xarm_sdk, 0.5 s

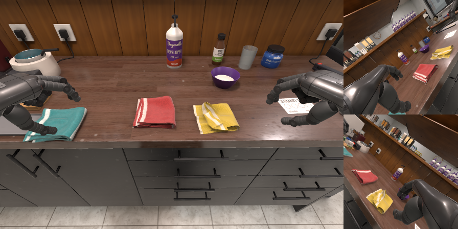R 383 -239 1094, 43 20 -88, 80 36 47, 35, tips 15 22 124, 24 72 125, 6 72 126, -10 40 66, -21 39 60. L 377 236 1090, 42 -20 -89, -80 39 -46, 66, tips 15 -6 124, 24 -87 125, 6 -88 125, -10 -40 66, -21 -39 60. Base. Head 0 39. Camera 120 -1 1333, 72 0 -70, 0 -100 0
right.set_servo_cartesian([382.6, -238.8, 1093.8, 151.7, -0.1, 114.4])
right.set_gripper_position(313)
right.move_thumb(15.0, 21.8, 124.5)
right.move_index(23.7, 72.0, 125.4)
right.move_middle(6.5, 72.4, 125.7)
right.move_ring(-9.8, 39.9, 66.4)
right.move_little(-21.5, 39.3, 59.7)
left.set_servo_cartesian([377.5, 236.2, 1089.9, -152.6, 0.3, -116.2])
left.set_gripper_position(587)
left.move_thumb(14.7, -6.2, 124.4)
left.move_index(24.2, -87.5, 125.1)
left.move_middle(6.5, -87.6, 125.1)
left.move_ring(-9.8, -39.9, 66.3)
left.move_little(-21.1, -38.8, 59.9)
base.move(0.0, 0.0, 0.0)
head.move(-0.1, 39.0)

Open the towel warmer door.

right.set_servo_cartesian([382.2, -238.6, 1094.0, 151.6, 0.0, 114.4])
right.set_gripper_position(312)
right.move_thumb(15.2, 21.9, 124.5)
right.move_index(23.7, 72.0, 125.0)
right.move_middle(6.5, 72.2, 125.2)
right.move_ring(-10.6, 39.9, 66.4)
right.move_little(-20.9, 39.3, 59.6)
left.set_servo_cartesian([377.0, 236.3, 1090.1, -152.5, 0.2, -116.2])
left.set_gripper_position(584)
left.move_thumb(14.8, -6.3, 124.4)
left.move_index(24.1, -87.6, 125.1)
left.move_middle(6.4, -87.3, 125.1)
left.move_ring(-9.8, -39.9, 66.2)
left.move_little(-20.8, -38.7, 60.0)
base.move(-0.6, 137.9, 0.0)
